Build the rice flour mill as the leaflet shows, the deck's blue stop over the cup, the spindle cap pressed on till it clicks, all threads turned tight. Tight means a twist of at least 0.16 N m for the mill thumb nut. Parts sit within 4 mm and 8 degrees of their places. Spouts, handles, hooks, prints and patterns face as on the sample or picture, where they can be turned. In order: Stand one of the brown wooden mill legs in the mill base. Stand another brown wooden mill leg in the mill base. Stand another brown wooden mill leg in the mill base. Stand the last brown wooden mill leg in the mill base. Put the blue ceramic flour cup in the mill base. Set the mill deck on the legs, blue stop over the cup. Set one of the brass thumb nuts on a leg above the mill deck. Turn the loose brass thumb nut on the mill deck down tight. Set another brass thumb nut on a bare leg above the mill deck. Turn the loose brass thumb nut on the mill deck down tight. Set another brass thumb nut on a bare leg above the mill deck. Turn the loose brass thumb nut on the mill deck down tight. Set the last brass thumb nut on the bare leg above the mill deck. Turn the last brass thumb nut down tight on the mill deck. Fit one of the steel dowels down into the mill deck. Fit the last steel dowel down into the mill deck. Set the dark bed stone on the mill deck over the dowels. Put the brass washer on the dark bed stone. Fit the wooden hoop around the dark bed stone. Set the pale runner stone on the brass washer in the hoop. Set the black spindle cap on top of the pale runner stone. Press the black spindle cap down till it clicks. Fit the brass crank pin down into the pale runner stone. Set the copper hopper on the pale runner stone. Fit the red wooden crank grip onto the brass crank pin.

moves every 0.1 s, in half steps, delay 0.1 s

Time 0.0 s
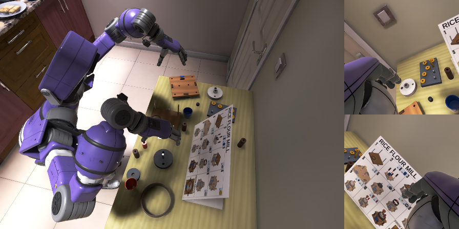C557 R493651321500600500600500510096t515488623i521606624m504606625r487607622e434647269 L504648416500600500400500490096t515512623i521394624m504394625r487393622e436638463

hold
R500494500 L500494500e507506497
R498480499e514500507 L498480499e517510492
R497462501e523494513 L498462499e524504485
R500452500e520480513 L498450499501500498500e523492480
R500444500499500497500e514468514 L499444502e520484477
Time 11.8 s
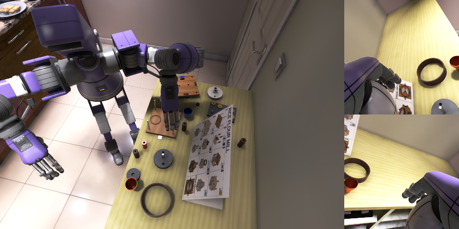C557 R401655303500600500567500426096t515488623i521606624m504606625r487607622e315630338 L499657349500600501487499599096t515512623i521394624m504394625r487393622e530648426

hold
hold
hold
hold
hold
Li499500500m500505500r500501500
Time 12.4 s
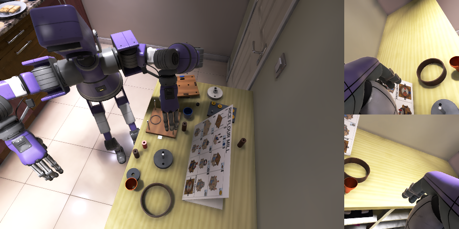C557 R401655303500600500567500426096t515488623i521606624m504606625r487607622e315630338 L498657349500600501486499599096t515512623i521394624m504394625r487393622e530648426

Li497500500m500529496r500518501
Li496500500m501553477r500547490
Li496500500m502551460r502561461
Li497500500m502529457r503542450
Lm501509473r502515459
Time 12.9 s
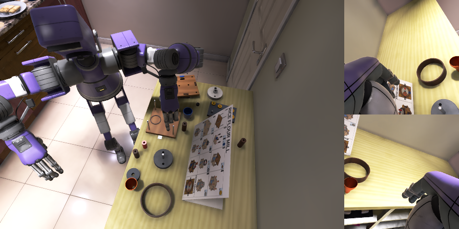C557 R401655303500600500567500426096t515488623i521606624m504606625r487607622e315630338 L499657349500600501486499599074t515512623i516395624m505452593r489454595e530648426

Lm500501490
Lm500500497
L502500501t500498501i500502501
L513500502499498502500t500493501i500507501
L527500503498494503500t500488501i500512501
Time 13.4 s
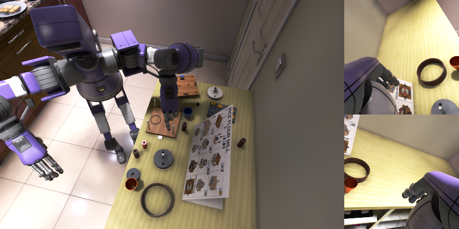C557 R401655303500600500567500426096t515488623i521606624m504606625r487607622e315630338 L499657349500600500486499599067t515510624i515399625m506456575r490460566e530648427

L549500506494490506500t500487501i500513500
L568500510492488509500i500511500
L586500512489484512500i500512500
L601500515488480514500t500496498i500512500
L611500517488478514500t500491499i500505500
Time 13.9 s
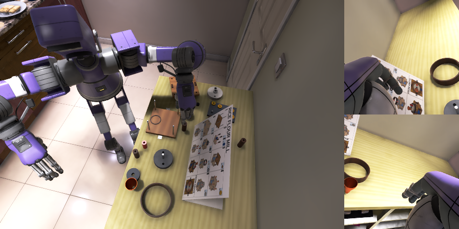C557 R401655303500600500567500426096t515488623i521606624m504606625r487607622e315630338 L515657350492600494475504597044t515497625i515418626m506456575r490460566e531650436

L611500517488480514500t500489500i500505500
L610502516488480514500t500494500i500501500
L610502516488478514500t500492499i501512498m500500499r500500499
L610502516488478514500t500501500i500501500m500501500
L610502516488478514500t499497500
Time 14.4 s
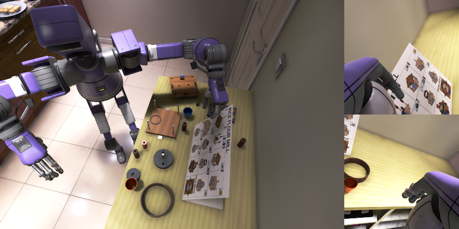C557 R401655303500600500567500426096t515488623i521606624m504606625r487607622e315630338 L548657355480596479454510588026t515484624i516429625m506456574r490459566e529652448

L608500515487478513500t500498501e502496497
L610500516487478513500t500497500i499499500r500500501e502496489
L610500516488478514500m500499500
L611502514488478514500
L609502513487478513500
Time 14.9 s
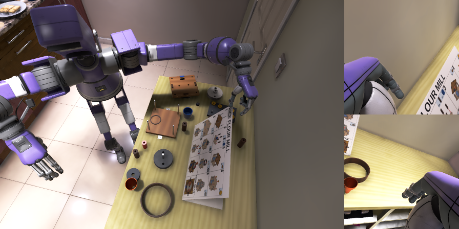C557 R401655303500600500567500426096t515488623i521606624m504606625r487607622e315630338 L574657358474590466438511578026t515482624i515425625m506457574r490460566e530652445

L606506513487478513500
L595528513489478512500
L580554510489478512500
L552582506488478514500
L525600502488478514500
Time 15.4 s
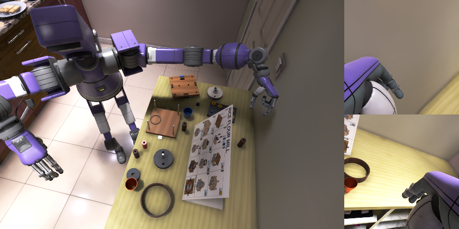C557 R401655303500600500567500426096t515488623i521606624m504606625r487607622e315630338 L599667361470581449422510561026t515482624i515425625m506456574r490460566e530652430

L508612503488478514500e498560561
L501608503488478514500
L498612503488478514500
L499608502488480514500
L499600502488482514500
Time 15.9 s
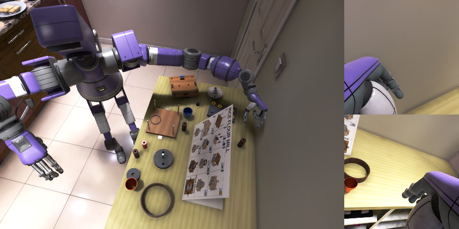C557 R401655303500600500567500426096t515488623i521606624m504606625r487607622e315630338 L600696361472571435410504544026t515482624i515425625m506456574r490460566e529665443

L499582502491484511500
L499562502494488508500
L500542500497492505500
L500522500498496503500
L498508499
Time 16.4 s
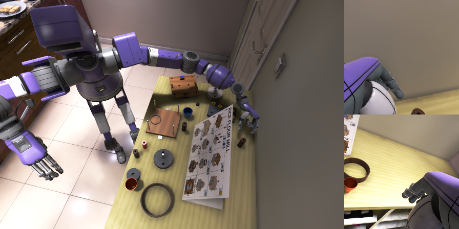C557 R401655303500600500567500426096t515488623i521606624m504606625r487607622e315630338 L600710361474565429406500535026t515482624i515425625m506456574r490460566e528671444

hold
hold
L498504492
L496510481
L493518471
L492526468
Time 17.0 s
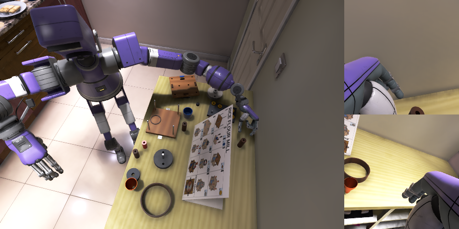C557 R401655303500600500567500426096t515488623i521606624m504606625r487607622e315630338 L599711359473565429406500535026t515482624i515425625m506456574r490460566e528672443

L493530471
L491530477501498498500
L494522484
L497514493500500500500
L499506497
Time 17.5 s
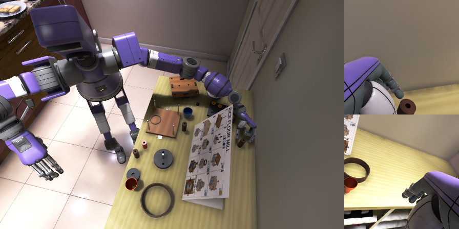C557 R401655303500600500567500426096t515488623i521606624m504606625r487607622e315630338 L597718352474566429406500534026t515482624i515425625m506456574r490460566e527676438

hold
hold
hold
Lt500495500i500505500
hold
Li500505500
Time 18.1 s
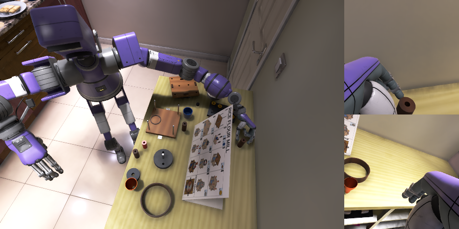C557 R401655303500600500567500426096t515488623i521606624m504606625r487607622e315630338 L597719352474565429406500535023t515479624i515427625m506456574r490460566e527677437

Lt500496500i500505500
Lt500496500i500505500
Lt500496500i500506500
Lt500496500i500506500
Lt500496500i501506500
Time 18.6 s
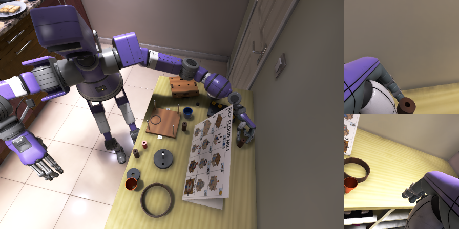C557 R401655303500600500567500426096t515488623i521606624m504606625r487607622e315630338 L597719352474565429406500535013t515473624i515435626m506456574r490460566e527677437

Lt500498499i501503499
Lt500493498i501507497m500500498r500500498
Lt500488497i501511496m500500497r500500497
Lt501487497i501512497m500500497r500500497
Lm500500497r500500497
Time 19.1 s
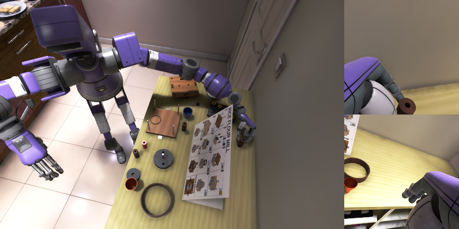C557 R401655303500600500567500426096t515488623i521606624m504606625r487607622e315630338 L597719352474565429406500535011t515472624i515438625m506456572r490459564e527677437

Lm500500497r500500497
Li502512496m500500497r500500497
Lm500500497r500500497
hold
L500492500t501487496m500500497r500499497
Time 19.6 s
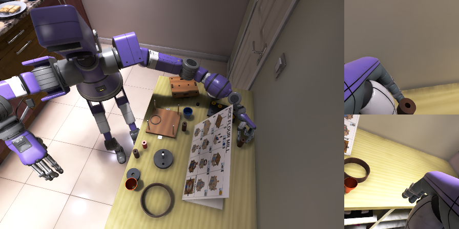C557 R401655303500600500567500426096t515488623i521606624m504606625r487607622e315630338 L597719352474565429406500535011t515473624i515438625m506456568r490459559e527677437

L500478500
L497458501500502500500m500500497r500499498e507472514
L494440501500506500500
L490420501500510500500m500499498r500499499
L481402499501514498500
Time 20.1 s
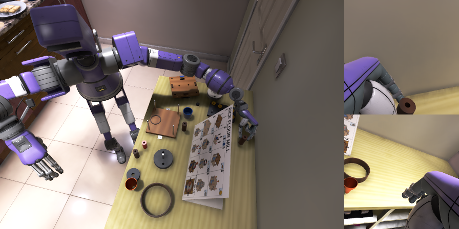C557 R401655303500600500567500426096t515488623i521606624m504606625r487607622e315630338 L596707352471565430408500538011t515472624i515438625m507455564r490458556e528670440

L474392502501518498500
L471390504500520500500
L470390502500520500500
L470390502500518500500
L468388501500518500500
